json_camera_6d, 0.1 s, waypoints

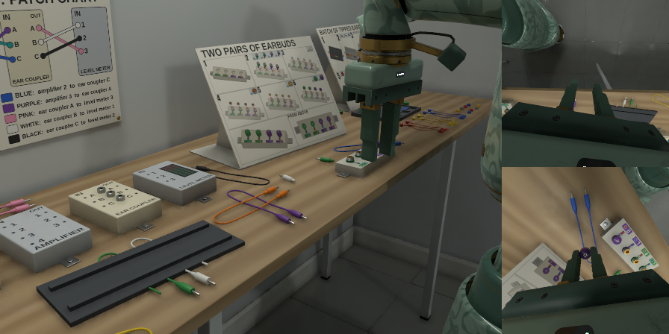R 300 -147 1267, 0 94 34, 32 32 -89, 19. L 177 -25 682, 1 94 34, -77 23 -59, 29. Base. Camera 405, 0 -94 -35
{"right": {"position": [0.300, -0.147, 1.267], "rotation": [0.946, -0.112, 0.303, 0.323, 0.321, -0.890], "gripper": 0.019}, "left": {"position": [0.177, -0.025, 0.682], "rotation": [0.636, 0.256, -0.728, -0.772, 0.227, -0.594], "gripper": 0.029}, "base": [0.000, 0.000, 0.000]}

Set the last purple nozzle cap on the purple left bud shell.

{"right": {"position": [0.291, -0.101, 1.181], "rotation": [0.484, -0.299, 0.822, 0.875, 0.159, -0.457], "gripper": 0.010}, "left": {"position": [0.178, -0.025, 0.682], "rotation": [0.636, 0.256, -0.728, -0.772, 0.228, -0.594], "gripper": 0.029}, "base": [0.000, 0.000, 0.000]}
